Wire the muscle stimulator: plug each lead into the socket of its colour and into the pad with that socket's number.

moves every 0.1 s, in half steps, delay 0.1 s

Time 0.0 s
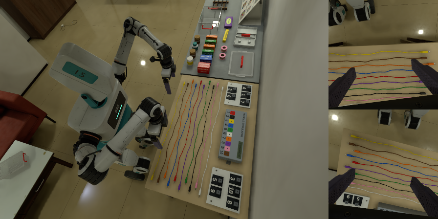C557 R464702333500600500520500598128e411648281 L473721426500600500520500598128e425649485

hold
B500500503
B500500510
B500500520
B500500530
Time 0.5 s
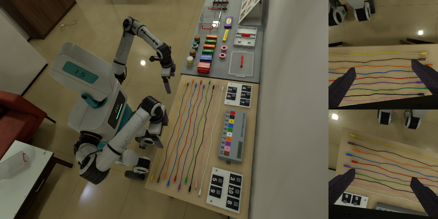C557 R465702336500600500517500599128e414648282 L471721430500600500517500599128e422649486

R500500503 L499500502 B500500539
B500500548
L499500502 B500500555
B500500562
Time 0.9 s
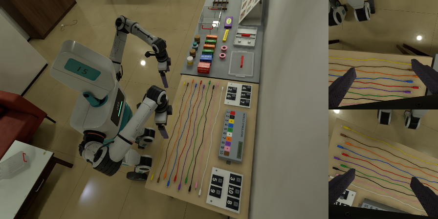C557 R469702349500600500505500600128e423648288 L464721442500600500505500600128e411649492

L499500502 B500500568
B500500573
B500500577
B500500579
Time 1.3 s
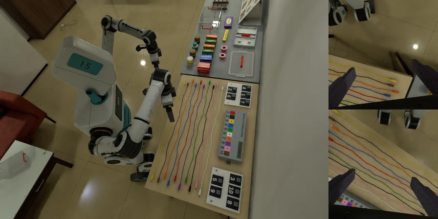C557 R474702375500600500481500598128e445648307 L446721465500600500481500598128e380650501

R500500503 B500500580
B500500579
R500500500 B500500578
L500500500 B500500575
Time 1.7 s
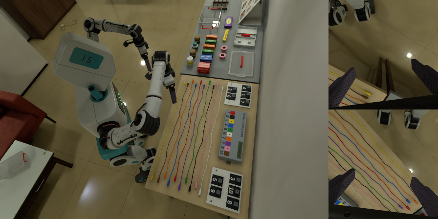C557 R472702402500600500458500591128e460648329 L423721482500600500458500591128e351650501

B500500571
B500500565
B500500559
B500500552
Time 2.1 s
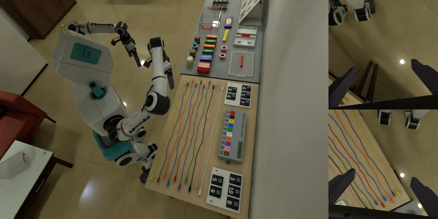C557 R465702423500600500441500580128e469648349 L401721492500600500440500580128e326650496

B500500544
R501500498 B500500535
L503500500 B500500526
R501500498 B500500516
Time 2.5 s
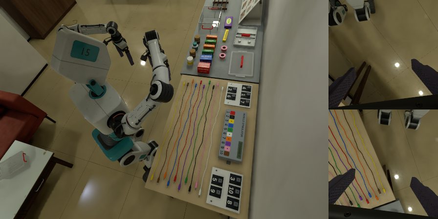C557 R460702434500600500433500574128e471648359 L390721495500600500432500574128e316650492

R501500498 L503500500 B501500507
B509500501
B522500499
B537500500
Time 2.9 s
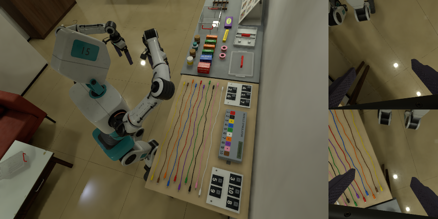C557 R460702436500600500431500572128e473648363 L389721497500600500431500572128e314649491

B549500501
B556500500
B556500500
B550500500
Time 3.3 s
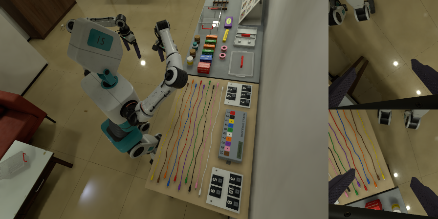C557 R479702454500600500431500573128e491648381 L407721515500600500431500572128e332649509

B540500500
B526500500
hold
B500500496
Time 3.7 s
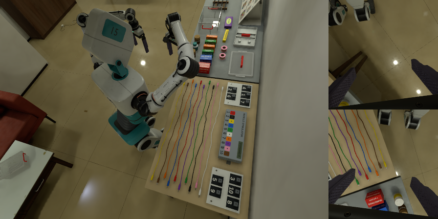C557 R488703463500600500431500572128e500648389 L417722524500600500431500572128e341649517

B498500487
B499500477
R504502501 L504502501 B500500468
B501500459
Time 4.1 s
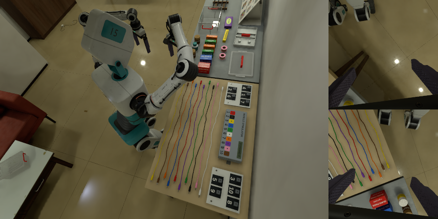C557 R490702458500600500435500576128e499648385 L422721522500600500434500576128e345649519

R500500497 B501500451
R501500498 B500500444
B500500438
L501498498 B500500432
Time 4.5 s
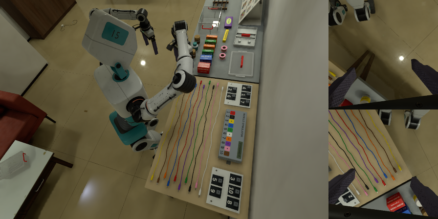C557 R497702439500600500449500586128e493648365 L442721514500600500449500586128e368649526

B500500427
R501500498 B500500424
B500500421
L500500500 B500500420
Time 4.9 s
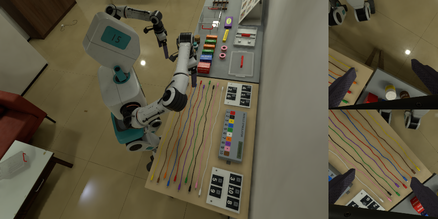C557 R502702417500600500468500595128e485648348 L463721502500600500467500595128e389649528

B500500419
B500500420
B500500422
B500500426
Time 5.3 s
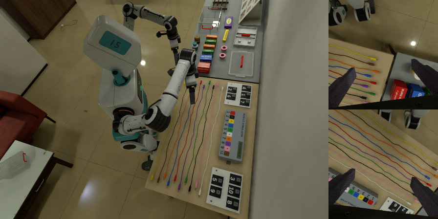C557 R501702390500600500492500600128e467648327 L484721482500600500491500600128e419649525

B500500430
B500500435
B500500441
B500500448
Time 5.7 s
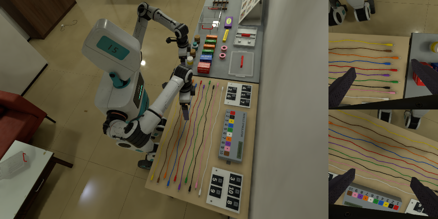C557 R494702365500600500515500599128e444648310 L498721459500600500514500599128e448649514

L499500502 B500500456
R500500503 B500500464
B500500472
B500500482
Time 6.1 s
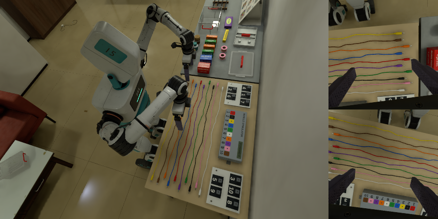C557 R489702354500600500526500597128e433648305 L504721446500600500526500597128e460649507

B500500492
L500500503
R500500503
hold
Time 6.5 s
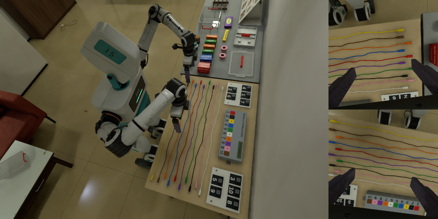C557 R488702353500600500527500596128e432648305 L504721445500600500527500596128e461649507

hold
hold
L502500501
L508500503500500497500
L517500507497502493500
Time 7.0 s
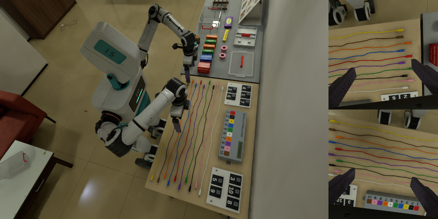C557 R488702353500600500527500596128e432648305 L505721445501600500527500596128e461650507

L527498514496504488500
L538498522496506485500e486506517
L549498525497508480500e482506519
L557494530494510477500e480510525
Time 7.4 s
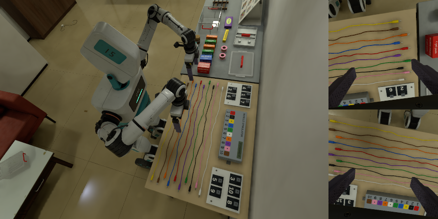C557 R488702353500600500527500596128e432648305 L513721449512599497531499595128e459651511

L564492538495510472500e477516533
L572490543497512469500e476522534
L577488547500516466500e475526536
L579484551502520460500e471532538
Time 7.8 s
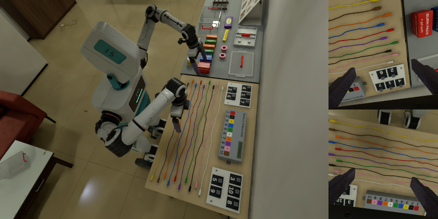C557 R488702353500600500527500596128e432648305 L526719457530595492539495592128e455654516

L581482555504522456500e468538541
L581480555507524456500e472544539
L580476554511526454500e475550539
L577476547516530450500e476558537
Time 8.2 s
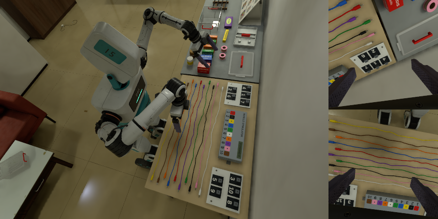C557 R488702353500600500527500596128e432648305 L546714470560579487551475582128e447666527

L571476538522532447500e480566535
L566474524526536445500e488572528
L560472505529538445500e489578526
L552472485533540443500e500580517
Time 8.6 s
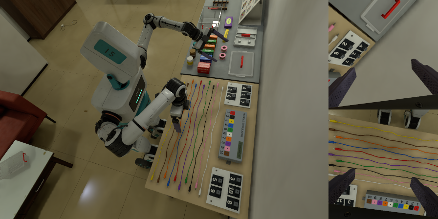C557 R488702353500600500527500596128e432648305 L560709476582553479554439559128e444681533

L542468461537542438500e506588512
L533462440539542434500
L529450425534538431500e526586494
L526442425526534432500e532576486
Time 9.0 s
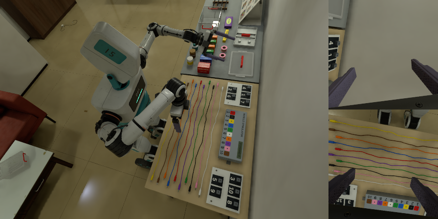C557 R488702353500600500527500596128e432648305 L568700464591518462528407523128e447699534

L527432431516530433500e541568477
L526434435508528440500e548558470
L516448425508532447500e556546461
L501468408513536450500e559538458
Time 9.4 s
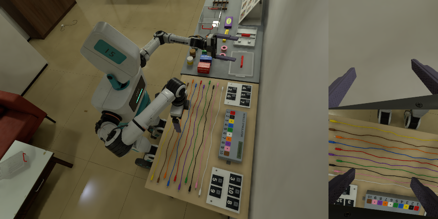C557 R488702353500600500527500596128e432648305 L573687448579482442487402512128e458712528

L484498384521544456500e563530452
L468522368530548460500e568518445
L454550357541552466500e567504442
L442576359550556471500
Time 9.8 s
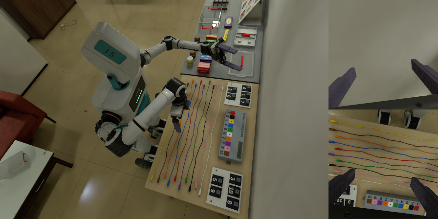C557 R488702353500600500527500596128e432648305 L567691420546479414460408501128e472716516

L437602375559556475500
L438622400568554480500
L443634431576550482500
L453630462581546479500
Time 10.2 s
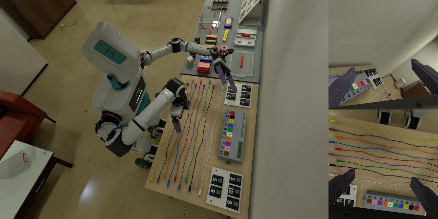C557 R488702353500600500527500596128e432648305 L554716397507522403441422478128e485709502

L461608482582546467500
L469572488575552450500
L476538488565562436500e531424424
L485514490557570433500e522418423
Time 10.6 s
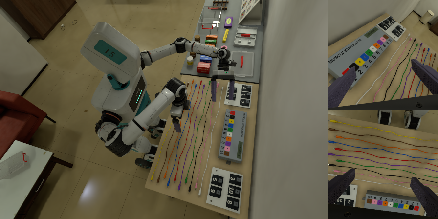C557 R488702353500600500527500596128e432648305 L547733394492571430410465475128e494695486

L495494494553572435500e514422424
L505484503554568440500e503424429
L516482523560564447500e494426432
L525490552567554454500e493438437
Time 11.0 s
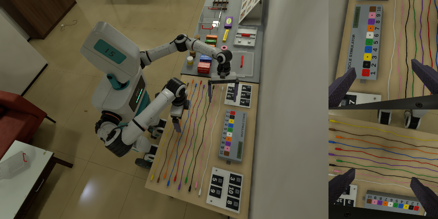C557 R488702353500600500527500596128e432648305 L548731394501593463401507515128e496682474

L532506579569536468500e492458448
L533522599567514481500e494474457
L530530607561498489500e496492468
L523530607555488492500
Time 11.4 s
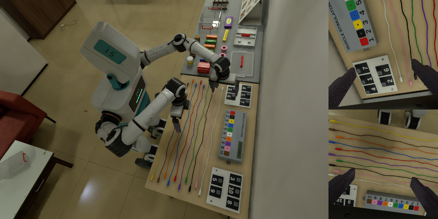C557 R488702353500600500527500596128e432648305 L555734416518597517410510542128e494672461

L517524600546486493500
L512516587542486493500
L510508573536488494500
L507502559529490494500
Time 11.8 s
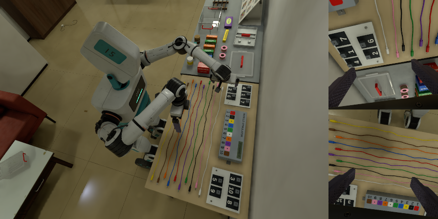C557 R488702353500600500527500596128e432648305 L558738435519585548406502535128e494674458

L505498548523492494500
L504496537518494495500
L503496524512496496500
L502498511506498499500
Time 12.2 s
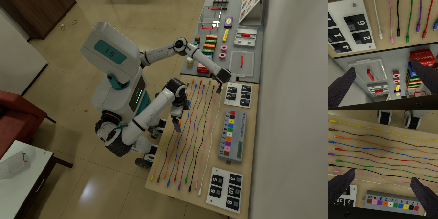C557 R488702353500600500527500596128e432648305 L559737443520578560405500531128e495675457

hold
hold
R503508482493514495460 L501510506500500500460
R506518463487528494460 L502518514500500500460
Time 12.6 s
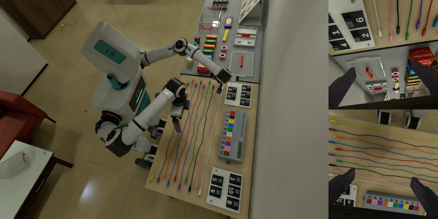C557 R488703352501600498531501595128e431648304 L559738444519577561405500530128e495675457

R510530444486534492460 L504522515500500500460
R515538430486534492500 L505522513
R515542423484534491500 L505522511500500500460
R514542422483534493460e489504485 L503522510500500500460
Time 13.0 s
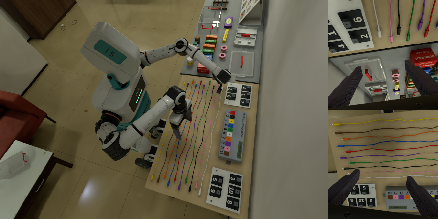C557 R491709339505599488552508585096e429648302 L560742447519577561405500530088e495677459

R514542424484534491460e491504489 L501524508500500500460
R514544424484532491460e494508488 L503526507500500500460
R514546424486532492460e500510490 L501526506
R514546424486534492460 L501526506
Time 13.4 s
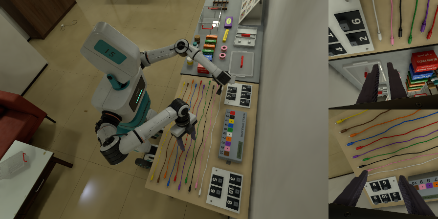C557 R494720321506596474575514565050e427651298 L561748449519577561405500530019e496680460

R516548425484534491470 L501526506
R515550427484532491500 L502526504
R513550429484532491500e519534487 L503526502
R513550429484534491500e523542484 L502524501
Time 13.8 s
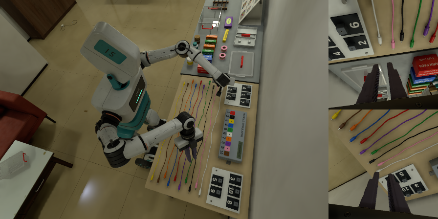C557 R497731304503592462589515542020e430656295 L561754450519577561405500530019e497683460

R515554430484534491500e525548486 L500526503
R513556433486534492500e526544491 L500526503
R512558435486532492500e527548492 L500526503
R512562438484532491500e529554494 L500526500
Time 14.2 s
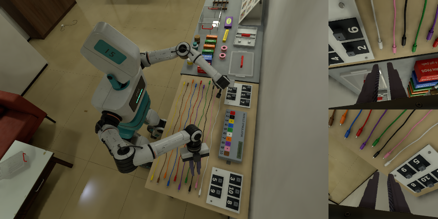C557 R500743289497587452598513516020e436666293 L561760450519577561405500530019e497686460

R510568441484532491500 L500526500
R511570446484532491500e533556506 L502526501
R509574455484534491500e536566511 L500526503
R508576464484534491500e538564519 L500526500
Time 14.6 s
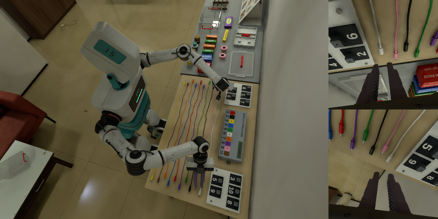C557 R502759278488582443599507489020e443679294 L561765451519577561405500530019e498689459

R506564477484532491500 L500524500
R502548490486528492500 L500524500
R501526498491518496500 L500516500
R500508500497506498500
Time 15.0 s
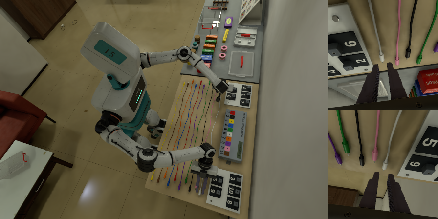C557 R503770274479576439595501469020e450689300 L561770451519577561405500530019e498692458

hold
hold
R503512502 L500512500500502500500
R506526502 L500522500
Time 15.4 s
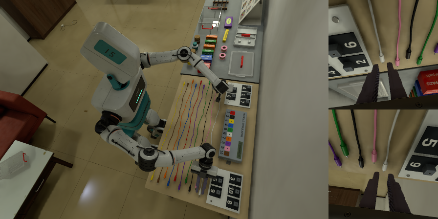C557 R503770274480576439595500469020e450688300 L561770450520577561405500530019e498692458

R506530502 L499528502502502501500
R502526501 L500528500
R500522500 L501522498
R500518500 L500516500
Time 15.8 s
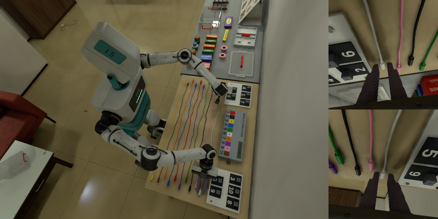C557 R504777275480576439595500469020e451693301 L561777450520576561405499532019e498696457

Re496512495 L502510501
hold
R500504500
hold
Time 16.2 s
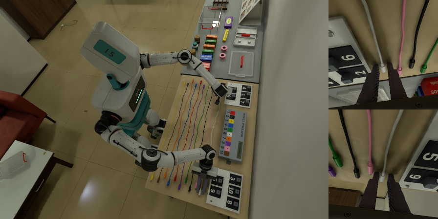C557 R504777275480576439595500469020e451694301 L561777450520576561405500532019e498696456

R500504500501500498480 L502504501500500500481
hold
R500504500502500501500
hold
hold
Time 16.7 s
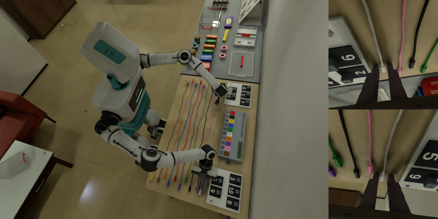C557 R504777275480577439595500469011e451694301 L561777450520576561405500532019e498696456

hold
hold
hold
R500502500 L496500502
R492488504 L489486502
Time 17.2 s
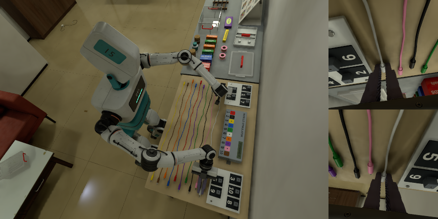C557 R504777275480577439595500469010e451694301 L561777450520576561405500532010e498696457

R483470510 L480470503
R461460517 L458462507
R438466525 L436466514
R424476528 L423476522
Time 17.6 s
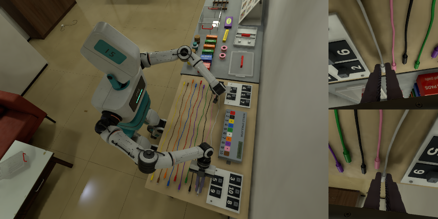C557 R500772277480577439595500469010e448689297 L556772451521576561405500532010e498691462

R417486527 L417484525
R416492526 L416492526
R416494526 L416494526
R417494527e464482475 L416494526
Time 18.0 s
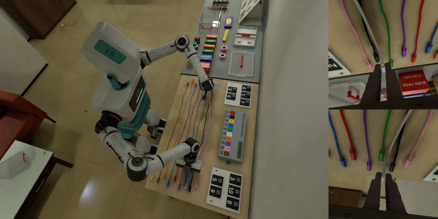C557 R483769283481577439595499469010e438684288 L539768456521576561405500532010e495683475

R417492527 L417492525
R426484526 L426484521
R444476524501502498500 L441478515499496502500
R489472529507510490500 L477472494488490496500e487478522
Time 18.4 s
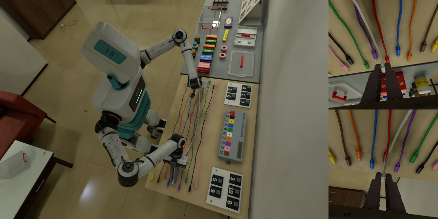C557 R464766289481577439595499469010e429680282 L520765461521577561405500532010e492679486

R531470536515516482500 L511470474477482491500
R557474547519518477500 L533472464471478489500
R566478556517520475500 L539476466471480489500
R569480561516520474500 L542480468472480488500
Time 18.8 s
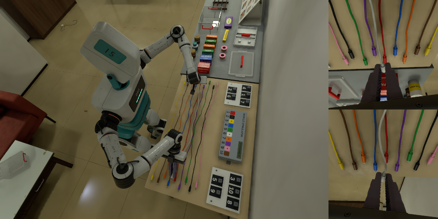C557 R469760297485584448591491460010e428678282 L522760457519584552403509520010e490676489

R569482561517518473500 L545484468470480486500
R568486560518518474500 L545486471470480486500
R569486558518518474500e517492517 L544488472470480486500
R567486557518518474500e516492516 L544490472470480486500
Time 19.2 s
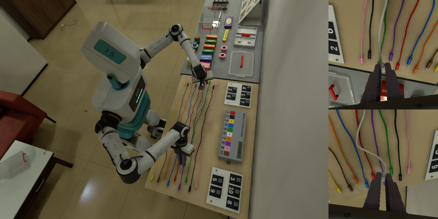C557 R484756310495592461581481445010e434677286 L531756450520591535402521502010e488676493

R567486557518518474500e517498514 L546490473471480489500
R567488557518518474500e517502514 L546490473471480489500
R569490556517518473500e517502514 L544494472470480486500
R569490556517518473500 L543494474470480486500
